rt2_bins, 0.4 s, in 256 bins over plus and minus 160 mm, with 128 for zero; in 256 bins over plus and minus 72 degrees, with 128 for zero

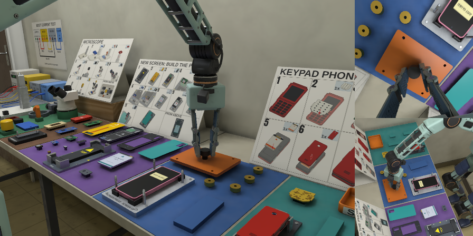R 636 11 52, 0 0 -100, -75 66 1, 29. Base. Camera 11 -464 366, 71 65 -27, 67 -74 -3

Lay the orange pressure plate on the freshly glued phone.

0 117 129 152 128 128 121 255 128 128 128
